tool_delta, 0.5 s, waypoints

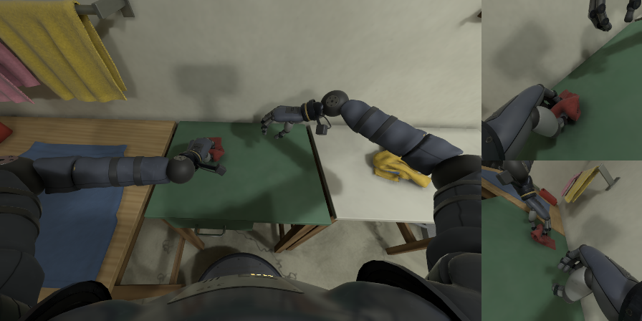R 114 451 452, -30 95 9, -91 -31 27, 31, tips 15 24 124, 21 70 125, 4 70 125, -12 70 122, -28 72 110. L -118 519 402, 6 94 34, -14 35 -93, 9, tips 17 -44 119, 20 -68 124, 4 -68 124, -13 -68 122, -28 -69 109. Base. Head -3 54. Camera 1343, 0 81 59, 100 0 0

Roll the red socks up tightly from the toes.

R500500500500500500501t500500500i500500500m500500500r500500500l500500500 L500504503507500500491t502477489i499523493m500513498r500507499l500506500 B500500500 E501499
